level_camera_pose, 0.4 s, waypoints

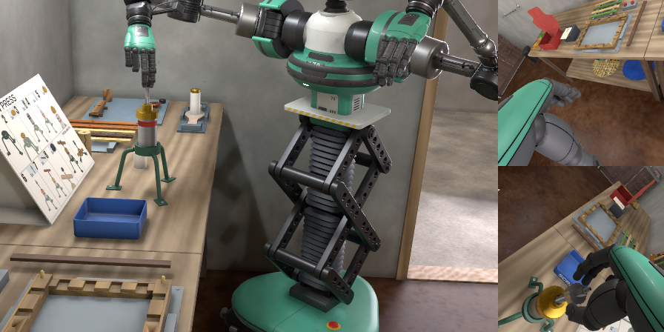R -240 366 1561, 0 100 0, 22 0 -98, 34, tips 15 22 125, 24 71 126, 6 71 125, -10 40 66, -21 40 59. L 323 274 1326, 0 100 0, 65 0 76, 96, tips 15 12 123, 21 -106 124, 4 -106 125, -13 -107 122, -28 -104 102. Base. Camera 1472, 2 35 94, 100 -5 0
R440591640500600500522500402034t500500500i500500500m500500500r500500500l500500500 L581568582500600500565500576096t500500500i500500500m500500500r500500500l500500500 B500500500

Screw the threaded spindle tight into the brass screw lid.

R440592640500600500581500442034l500499501 L581569582
